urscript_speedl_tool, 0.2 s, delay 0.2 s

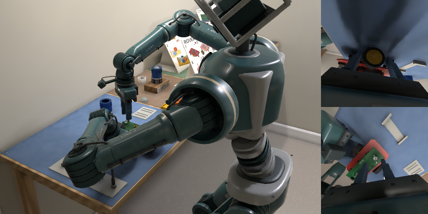R -132 615 1112, -1 100 0, -42 -1 91, 38. L -136 711 1033, 29 84 46, -85 1 52, 70. Base. Camera 745, 0 47 88, 100 0 0

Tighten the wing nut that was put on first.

speedl(in_tool([0.000, 0.000, 0.000, 0.00, 0.00, 0.00]), a=5) # right
rq_move(168) # right
speedl(in_tool([0.000, 0.000, 0.000, 0.00, 0.00, 0.00]), a=5) # left
rq_move(93) # left
set_base([0.000, 0.000, 0.00])
